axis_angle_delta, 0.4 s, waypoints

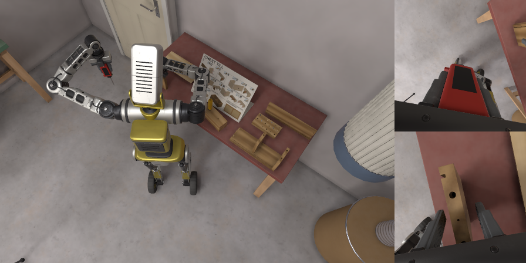R 512 56 103, 18 24 -95, 80 -59 0, 50. L 337 308 393, -1 -1 -100, 24 -97 0, 42. Base. Camera -607 -276 1580, 43 3 -90, 4 -100 -2

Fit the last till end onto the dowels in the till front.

right position: 0.2 0.5 -2.1; rotation: 0.48 -0.54 0.69 0.6
left position: 0.0 0.0 0.1; gripper: 3.2
base: 0.0 0.0 0.0
